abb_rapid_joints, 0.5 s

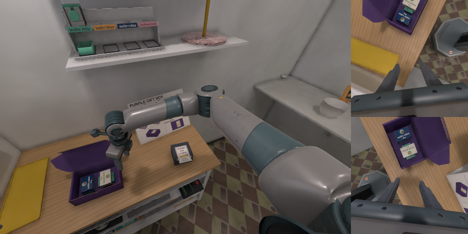R joints 79 8 -95 99 73 -77 29, 534 109 229, 9 14 -99, 90 -43 2, 63. L joints 137 97 -147 121 82 -76 -23, 411 523 260, 11 -9 -99, -76 -64 -3, 63. Torso joints 907. Base. Camera 134 -21 819, 71 -22 -67, -30 -96 0
T_ROB_R: MoveAbsJ [79.3,8.0,-95.2,99.4,72.8,-77.1,28.9], vmax, fine, tool0;
T_ROB_R: g_MoveTo 62.9;
T_ROB_L: MoveAbsJ [136.9,96.6,-147.0,120.8,82.0,-75.8,-23.0], vmax, fine, tool0;
T_ROB_L: g_MoveTo 62.9;
Set_torso [907.1];
Set_base [0.0,0.0,0.0];

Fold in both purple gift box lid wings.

T_ROB_R: MoveAbsJ [78.9,9.0,-89.5,74.3,91.0,-70.0,-24.6], vmax, fine, tool0;
T_ROB_L: MoveAbsJ [114.5,68.6,-139.9,93.8,114.3,-56.3,-59.0], vmax, fine, tool0;
Set_torso [906.2];
Set_base [0.2,0.0,0.0];
